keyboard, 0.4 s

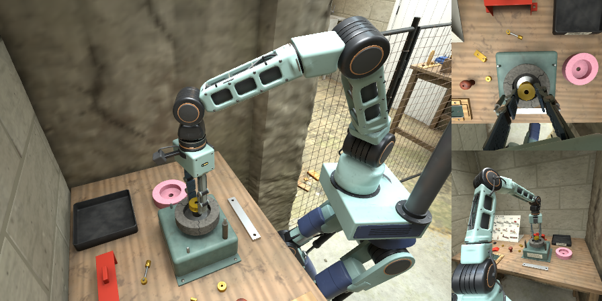R -77 540 531, 0 100 -1, -62 1 79, 40. Base. Camera 1527, 0 58 82, 100 0 0

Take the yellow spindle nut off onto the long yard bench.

> q49 j1 x12
